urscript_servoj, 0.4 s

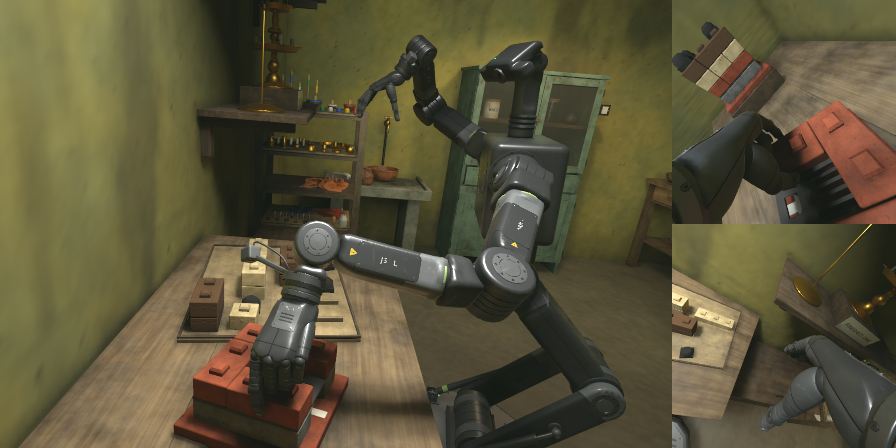R joints 118 42 -63 109 -92 111 -115, 406 -163 1240, 0 0 -100, 100 0 0, 96, tips 15 -12 123, 21 106 124, 4 106 125, -13 107 122, -28 104 102. L joints 25 66 -4 74 28 -88 69, 408 714 889, 1 0 -100, -8 -100 0, 33, tips 15 -14 124, 15 -79 126, 6 -45 63, -10 -42 56, -22 -42 51. Torso joints 272. Base. Camera 228 1212 1324, 19 -93 -31, -97 -23 8
servoj([2.0662, 0.7259, -1.0957, 1.9054, -1.6123, 1.9374, -2.0062]) # right
rq_move(0) # right
set_thumb([0.015, -0.012, 0.123]) # right
set_index([0.021, 0.106, 0.124]) # right
set_middle([0.004, 0.106, 0.125]) # right
set_ring([-0.013, 0.107, 0.122]) # right
set_little([-0.028, 0.104, 0.102]) # right
servoj([0.4438, 1.1563, -0.0726, 1.2855, 0.4890, -1.5320, 1.2082]) # left
rq_move(167) # left
set_thumb([0.015, -0.014, 0.124]) # left
set_index([0.015, -0.079, 0.126]) # left
set_middle([0.006, -0.045, 0.063]) # left
set_ring([-0.010, -0.042, 0.056]) # left
set_little([-0.022, -0.042, 0.051]) # left
set_torso([0.272])
set_base([0.000, 0.000, 0.0000])

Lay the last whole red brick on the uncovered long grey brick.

servoj([2.0667, 0.7246, -1.0960, 1.9050, -1.6123, 1.9378, -2.0057]) # right
servoj([0.4462, 1.1568, -0.0727, 1.2863, 0.4902, -1.5358, 1.2066]) # left
rq_move(161) # left
set_thumb([0.015, -0.012, 0.124]) # left
set_index([0.015, -0.081, 0.126]) # left
set_little([-0.021, -0.041, 0.051]) # left
set_base([0.000, 0.000, 0.0002])
